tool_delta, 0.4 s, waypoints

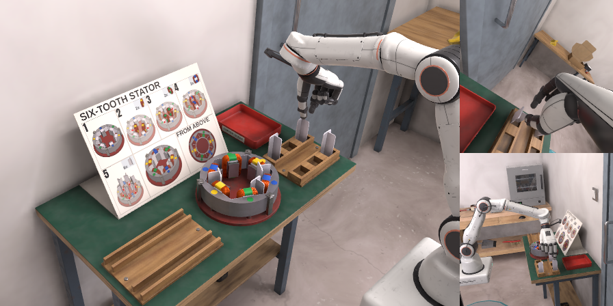R 286 833 1303, 0 100 0, 71 0 71, 4, tips 29 46 177, 29 86 178, 8 57 91, -14 53 84, -30 54 77. Base. Camera 961, 3 61 79, 100 -4 0

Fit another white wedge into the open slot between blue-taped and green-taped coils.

R500499533499500501500t500500500i500500500m500500500r499500499l500500501 B500500500
